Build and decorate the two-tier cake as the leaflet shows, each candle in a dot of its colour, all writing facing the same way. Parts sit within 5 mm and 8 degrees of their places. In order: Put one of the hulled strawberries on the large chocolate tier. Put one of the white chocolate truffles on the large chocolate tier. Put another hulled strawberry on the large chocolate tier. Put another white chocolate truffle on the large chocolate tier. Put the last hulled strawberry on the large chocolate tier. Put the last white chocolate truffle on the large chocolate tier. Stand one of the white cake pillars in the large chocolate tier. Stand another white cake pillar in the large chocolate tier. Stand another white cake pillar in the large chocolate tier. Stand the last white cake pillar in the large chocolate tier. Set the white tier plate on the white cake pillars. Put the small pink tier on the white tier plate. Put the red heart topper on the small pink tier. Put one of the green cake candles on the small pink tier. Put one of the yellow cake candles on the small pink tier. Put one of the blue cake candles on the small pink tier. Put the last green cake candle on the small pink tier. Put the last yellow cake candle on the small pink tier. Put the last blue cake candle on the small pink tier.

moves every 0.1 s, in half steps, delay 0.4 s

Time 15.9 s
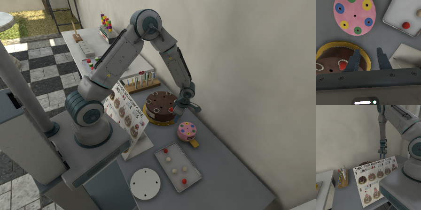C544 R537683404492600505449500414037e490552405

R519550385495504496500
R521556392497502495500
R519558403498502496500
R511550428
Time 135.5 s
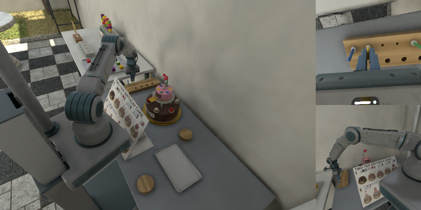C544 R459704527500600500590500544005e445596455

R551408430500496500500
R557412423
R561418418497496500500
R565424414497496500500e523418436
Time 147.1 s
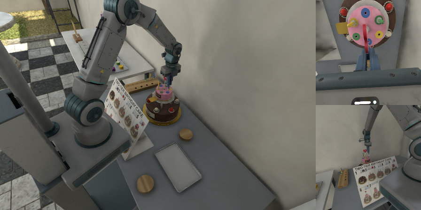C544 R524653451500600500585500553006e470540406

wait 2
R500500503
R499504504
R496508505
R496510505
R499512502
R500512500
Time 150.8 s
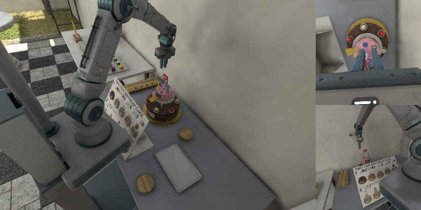C544 R514637474496600508589500546015e465539410

R455566600510510503500
R456572599510510503500
R458576596510508503500
R459584591510508503500
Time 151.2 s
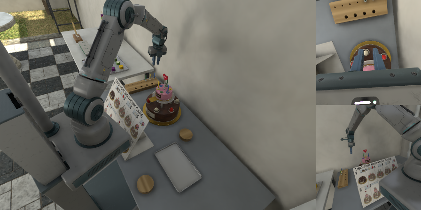C544 R502648502493599515592500538020e464549423

R465588585509508502500
R468594578509508502500
R473598566509508502500
R480588549
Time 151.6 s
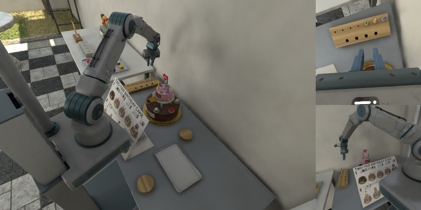C544 R493664523492597522595501532020e463565437

R490566528
R497540510
R500516503
hold
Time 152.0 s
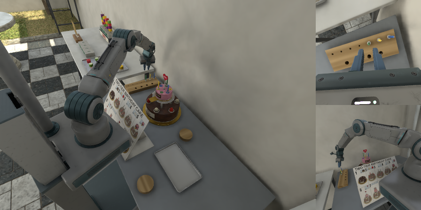C544 R486685539492596527596501526020e462586448

hold
hold
R503518500501500498500
R503538500
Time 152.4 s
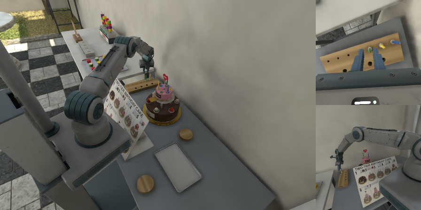C544 R485692541492596528597501526020e462595451

R502548501
R502548501
R501538498
R501524498500500500497
hold
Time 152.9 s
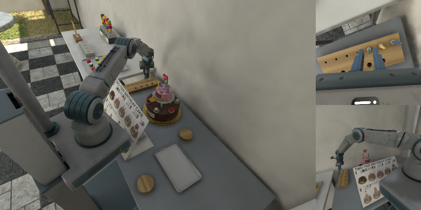C544 R485696541493596529597500526020e462598451

R500502500500500500497
hold
R500500500500500500497
hold
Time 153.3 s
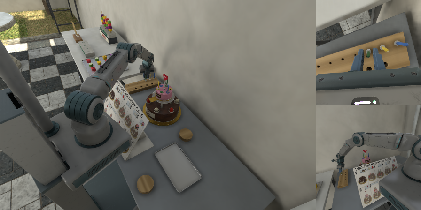C544 R485704541492596528597500526017e463604452

R500500500500500500497
hold
R501500498500500500497
hold
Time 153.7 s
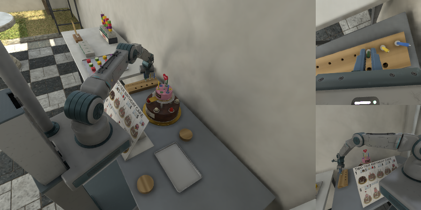C544 R485704541492596528597500526011e463605452

R500496500
R500480500500500500506
R498458496e490460497
R484442479
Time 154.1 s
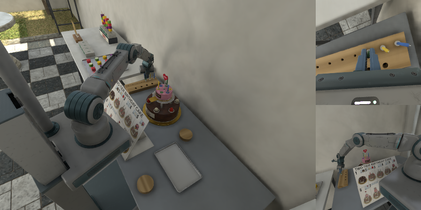C544 R485704541492596528597500526006e463605452

R465434458500502500500
R454428437
R448424422
R450422413499502502500
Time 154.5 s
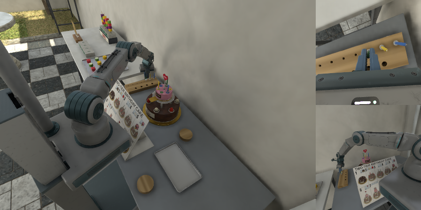C544 R485700541493596529597500526006e462601452

R454422409
R464422407499502502500
R472422403
R482422404498502499500
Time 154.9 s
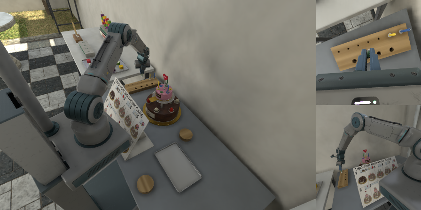C544 R476685529493595529597499525006e457575445

R492422401498504499500
R504424402e481426408
R517426402499502502500e485436406
R532428404499502502500
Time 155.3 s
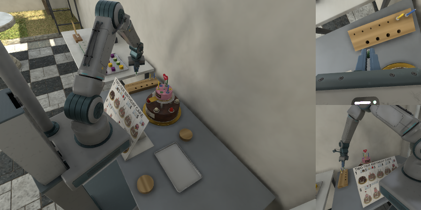C544 R468668509493595530597500523006e452551430

R547432407497504500500
R565440411497504500500
R578450417
R593464424499504502500
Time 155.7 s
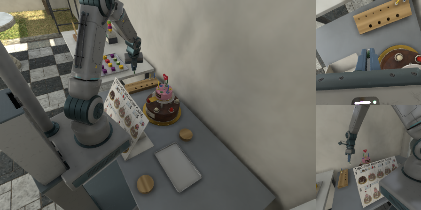C544 R468651488494595530598499521006e448535410

R602480432
R609502443500502500500
R608526452500502500500
R594554467498502499500
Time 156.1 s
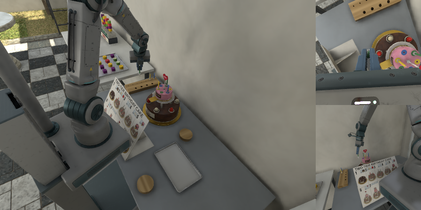C544 R478639470495595529598500519006e448526392

R573574478498502499500
R542568491
R517550496
R503526497
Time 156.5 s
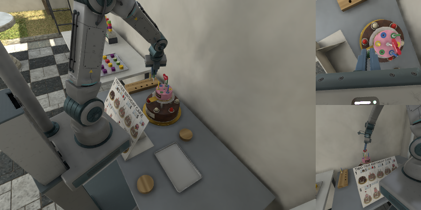C544 R503638455494595530599500517006e456527389

hold
hold
hold
R500502503
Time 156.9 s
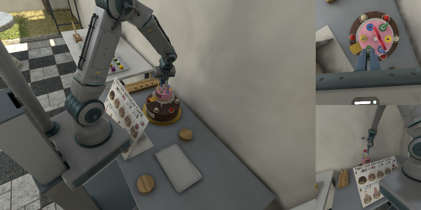C544 R514652452495596529599500516006e467533395

R500506506
R499508507
R500508506
R502510501
R501512498
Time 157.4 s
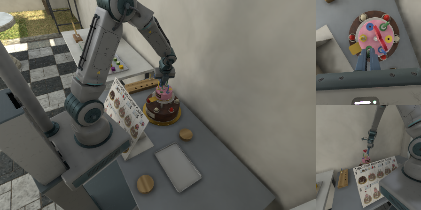C544 R514653452495596529599500516006e468534396

R500512500
R500510500
R500510500
R498512499
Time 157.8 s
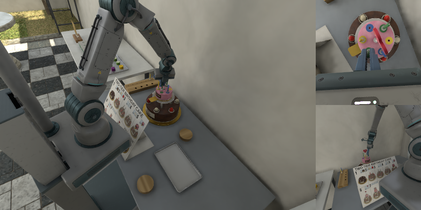C544 R514655453495596529599500516006e469535397

R498512499
R500508500
hold
hold
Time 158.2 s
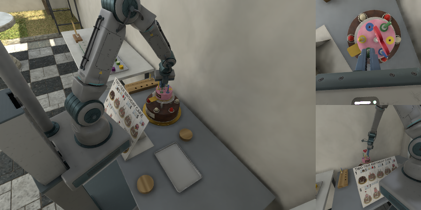C544 R514658453495596529599500516006e471536398

R500500500
hold
R500500500500500500510
R500500500500500500509
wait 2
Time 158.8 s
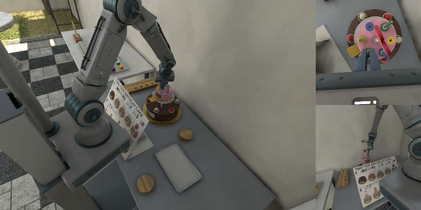C544 R514659453495596529599500516006e472536398

R500488497
R501468493
R501450490e467478483
R502440488
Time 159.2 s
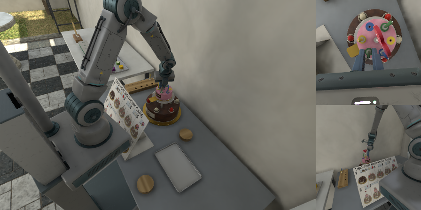C544 R514659453495596529599500516015e472536398

R485448508502502501500
R457472542503502500500
R436500576503502500500
R430520598504504501500
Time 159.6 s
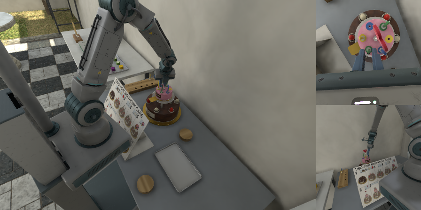C544 R514655452495596529599500516015e468534396

R435532608506504502505
R444536613507504501500
R453540618506504500500
R459544620506502500500
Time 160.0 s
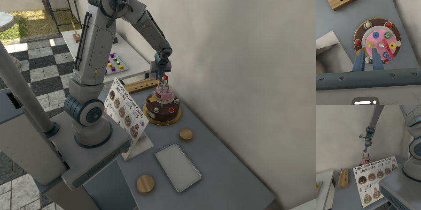C544 R506646460496595531599500515015e461531396

R471546622507502501500e494558584
R479548621507504501500
R489550622507504501500
R496554622507504501500
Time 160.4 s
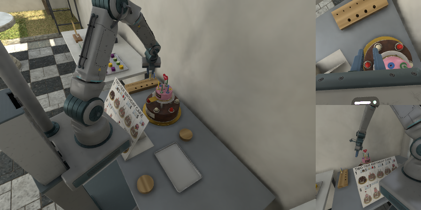C544 R495653481496594534599500512020e461538410

R506558620506504500500
R514562617506504500500
R522568610506504500500
R528576600507502501500
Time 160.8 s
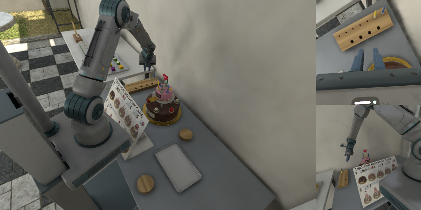C544 R489663507496592538600500510020e459553429

R525572576506502500500
R519560542
R510536516
R507514504
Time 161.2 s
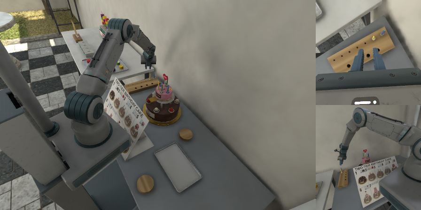C544 R490676533497591541600500507020e460576445

hold
hold
hold
R501520498
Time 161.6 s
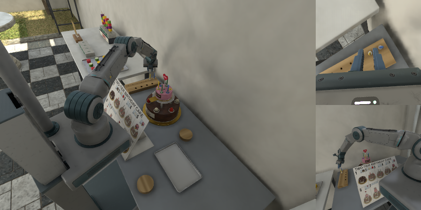C544 R494691547497590543600500506020e462596451

R501538498
R500550497
R501546498
R501538498
